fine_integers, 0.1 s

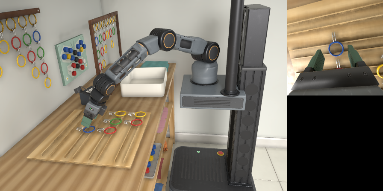R 553 458 73, 49 1 -87, 1 -100 -1, 67. Base. Camera 93 1307 580, 22 -89 -40, -98 -21 -7
55290,45786,7340,-30299,-45,-7931,6748,0,0,0

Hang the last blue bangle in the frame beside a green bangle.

55324,45963,6881,-30262,-5,-7966,6748,-1,0,-3
